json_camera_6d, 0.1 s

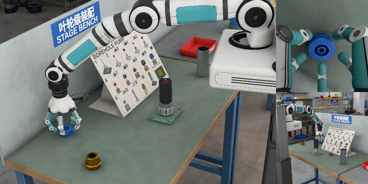R -295 141 1650, 5 87 49, -60 42 -68, 66, tips 0 -41 146, 39 -13 146, 24 33 146, -24 33 147, -38 -13 147. Base. Camera 951, -5 -87 -49
{"arm": {"position": [-0.295, 0.141, 1.650], "rotation": [0.799, 0.262, -0.542, -0.600, 0.415, -0.684], "gripper": 0.066, "thumb": [0.000, -0.041, 0.146], "index": [0.039, -0.013, 0.146], "middle": [0.024, 0.033, 0.146], "ring": [-0.024, 0.033, 0.147], "little": [-0.038, -0.013, 0.147]}, "base": [0.000, 0.000, 0.000]}

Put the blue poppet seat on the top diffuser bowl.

{"arm": {"position": [-0.294, 0.150, 1.656], "rotation": [0.799, 0.264, -0.541, -0.600, 0.414, -0.684], "gripper": 0.058, "thumb": [0.000, -0.037, 0.146], "index": [0.035, -0.012, 0.146], "middle": [0.021, 0.030, 0.146], "ring": [-0.021, 0.029, 0.147], "little": [-0.033, -0.011, 0.147]}, "base": [0.000, 0.000, 0.000]}
